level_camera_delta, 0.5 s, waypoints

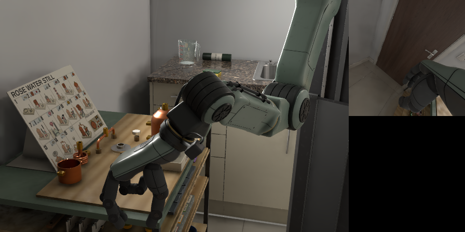R -68 437 672, -1 100 -4, -99 0 15, 37, tips 19 28 149, 31 84 150, 9 85 150, -13 48 79. Base. Camera 1504, 0 33 94, 100 -1 0

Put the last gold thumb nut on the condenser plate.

R499501500500500500501t500500500i499500500r500500500 B500500369
